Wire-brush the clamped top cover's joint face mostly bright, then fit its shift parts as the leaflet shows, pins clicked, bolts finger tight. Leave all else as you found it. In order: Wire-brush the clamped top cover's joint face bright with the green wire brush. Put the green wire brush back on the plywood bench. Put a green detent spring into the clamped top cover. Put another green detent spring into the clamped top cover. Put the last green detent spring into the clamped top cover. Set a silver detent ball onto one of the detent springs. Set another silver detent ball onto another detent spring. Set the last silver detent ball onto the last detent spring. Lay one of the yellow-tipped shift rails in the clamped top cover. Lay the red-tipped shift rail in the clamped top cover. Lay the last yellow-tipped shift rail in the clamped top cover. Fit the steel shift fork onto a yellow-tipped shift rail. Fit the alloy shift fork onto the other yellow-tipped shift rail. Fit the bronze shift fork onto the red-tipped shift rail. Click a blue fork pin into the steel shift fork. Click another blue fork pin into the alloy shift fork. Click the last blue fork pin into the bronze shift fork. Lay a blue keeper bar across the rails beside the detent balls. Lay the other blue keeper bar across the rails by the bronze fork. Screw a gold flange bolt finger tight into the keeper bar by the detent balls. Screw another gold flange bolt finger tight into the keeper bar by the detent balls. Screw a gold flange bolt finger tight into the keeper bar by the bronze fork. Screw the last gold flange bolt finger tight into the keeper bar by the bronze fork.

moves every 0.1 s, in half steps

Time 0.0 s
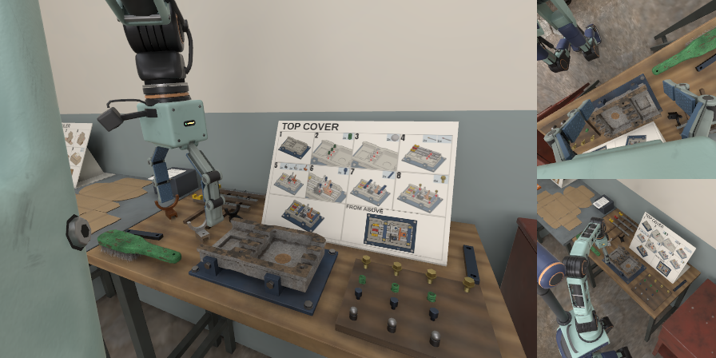C520 R464551358500600501426500567138e477457274

hold
R500496500
R500484500e500486500
R500470500e500468500
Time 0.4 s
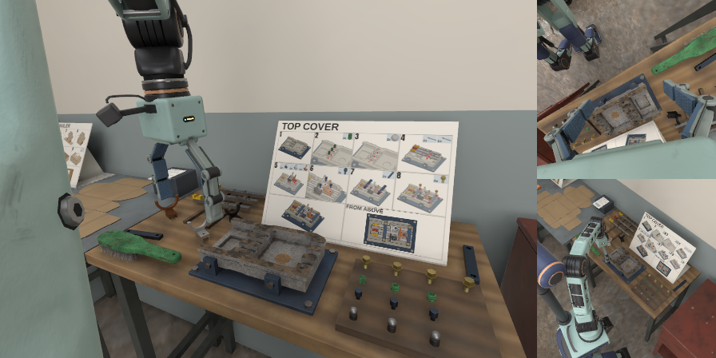C520 R464550358500600501426500567138e477456274

R500458500e500458500
R500450500e501456497
R500450500e501458497
R500456500e500460500
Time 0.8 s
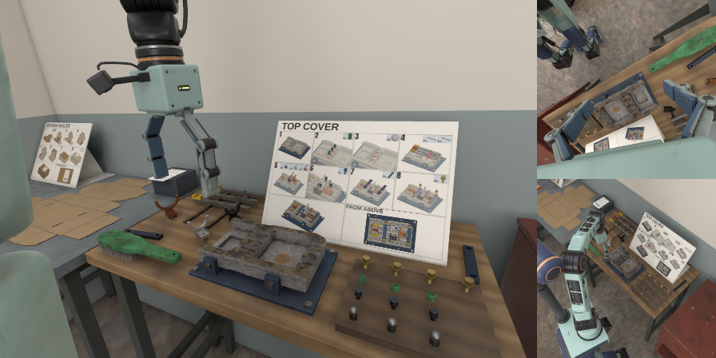C520 R464538358500600501426499567138e477446274

R500462500e500460500
R500462500e500460500
R500460500e500460500
R500458500e500460500
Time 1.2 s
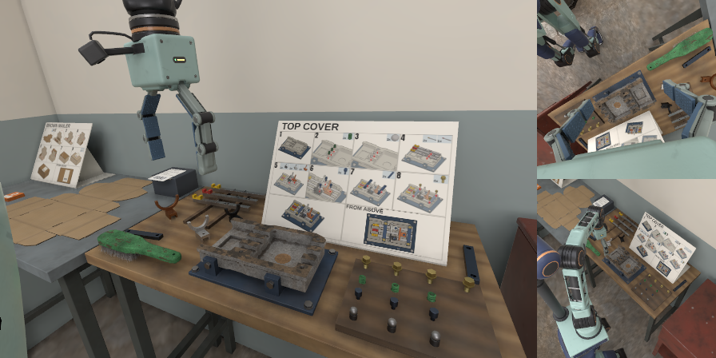C520 R464530358500600501426499567138e477438274

R500462500e500460500
R500462500e500460500
R500464500e499460503
R500474500e497462503
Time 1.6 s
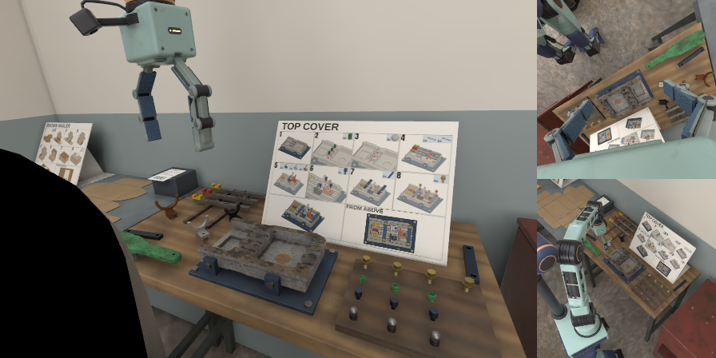C520 R464521358500600501426499567138e477429274

hold
R500498500
hold
hold
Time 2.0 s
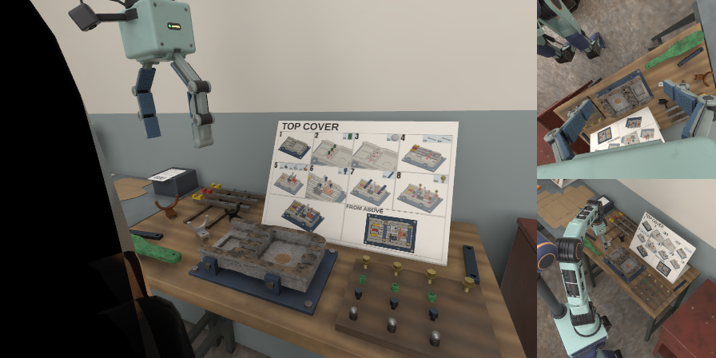C520 R464521358500600501426500567138e476426274

hold
hold
B500502500
B501505500
B501510500
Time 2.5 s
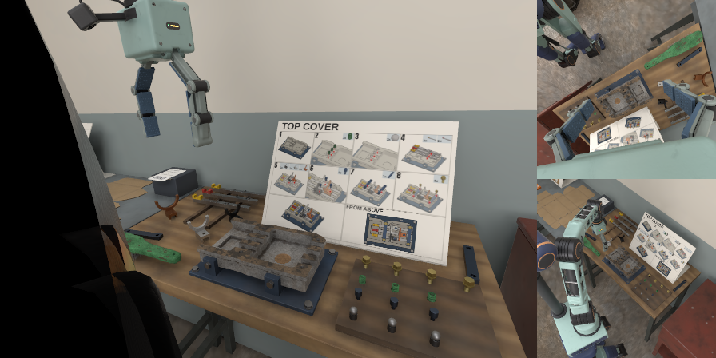C520 R463520359500600501426499567138e476426275

B501514500
B502518500
B502521500
B503524500
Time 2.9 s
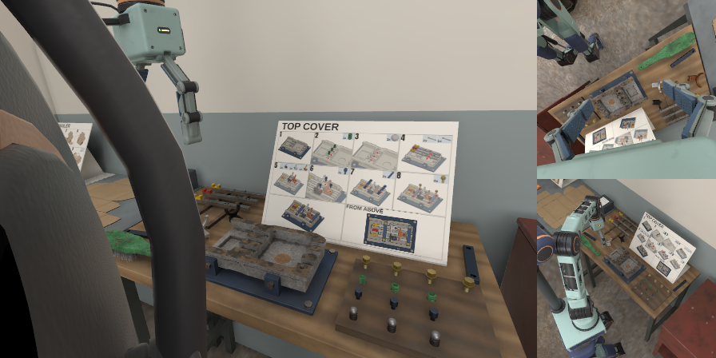C520 R458520365500600501426499567138e471426280

B503528500
B503531500
B503533499
B504534499
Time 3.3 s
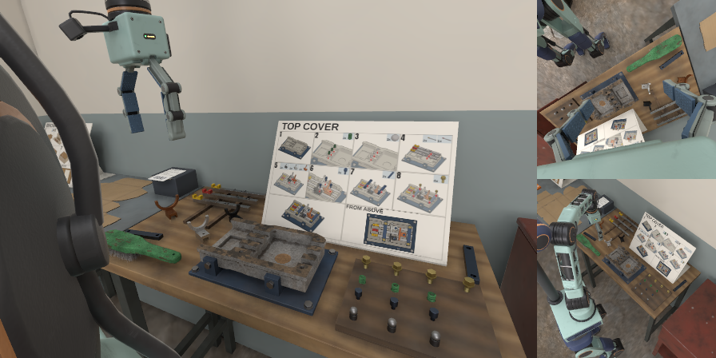C520 R450520374500600501426499567138e462426290

B504536500
B504537500
B504538500
B504538500
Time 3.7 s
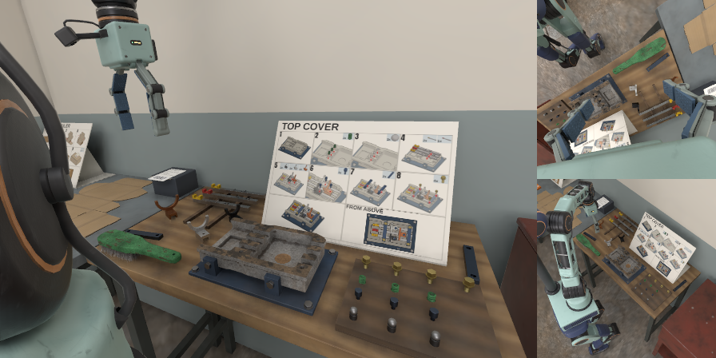C520 R437520387500600501426499567138e451426302

B504538500
B504537500
B503536500
B503534500
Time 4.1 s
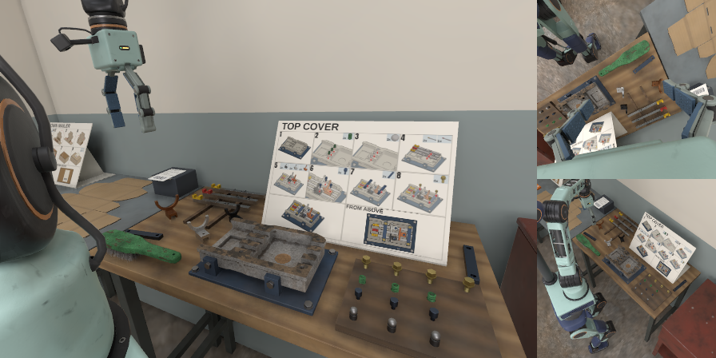C520 R426521399500600501426500567138e440426314

B503531499
B503529499
B503526500
B503524500
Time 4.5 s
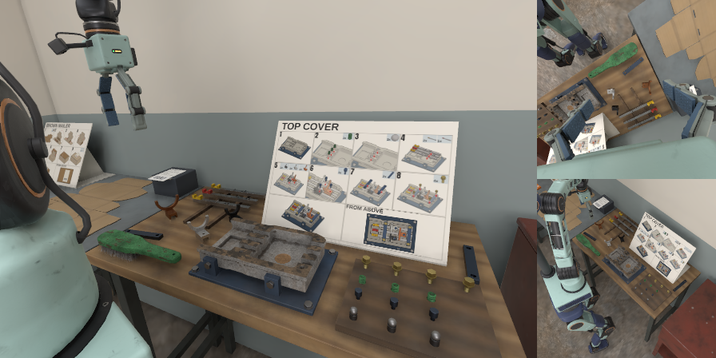C520 R419520407500600501426500567138e432426324

B502520500
B501516500
B501512500
B501508500
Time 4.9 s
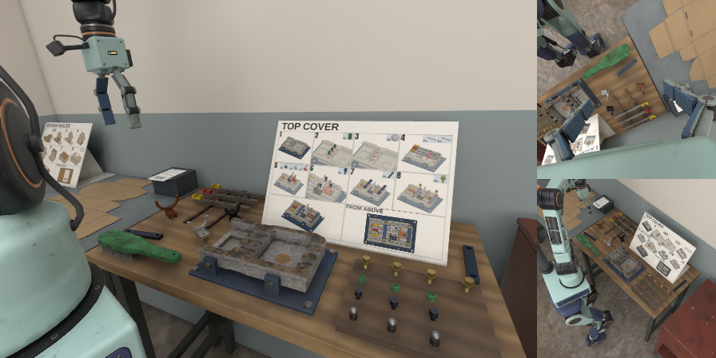C520 R414521413500600501426500567138e427426329

hold
hold
hold
hold
hold
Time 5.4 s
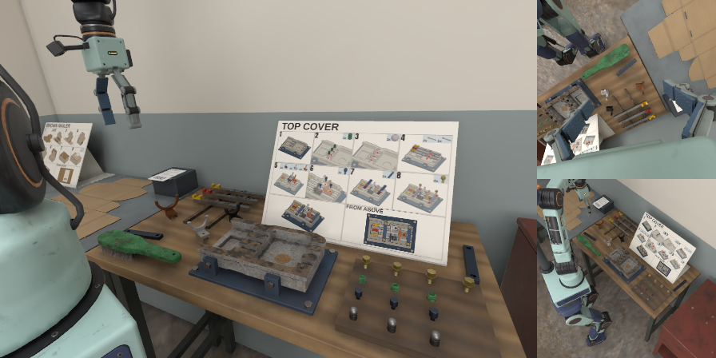C520 R414520414500600501426500567138e426426330

R495510489500488500460
R490524476500474500460
R485540465500450500460
R483556455500428500460
